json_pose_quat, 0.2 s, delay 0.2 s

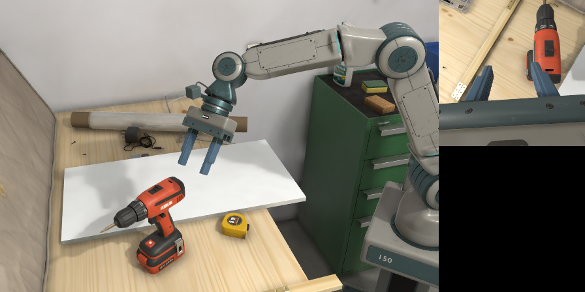R 427 -486 287, 60 -8 -79, -17 -99 -3, 54. Camera 1103 -43 830, -74 -42 -52, -49 87 0
{"arm": {"position": [0.427, -0.486, 0.287], "rotation": [0.014, 0.943, -0.085, 0.321], "gripper": 0.054}}

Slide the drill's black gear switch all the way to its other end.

{"arm": {"position": [0.460, -0.554, 0.275], "rotation": [0.022, 0.970, -0.115, 0.214], "gripper": 0.046}}
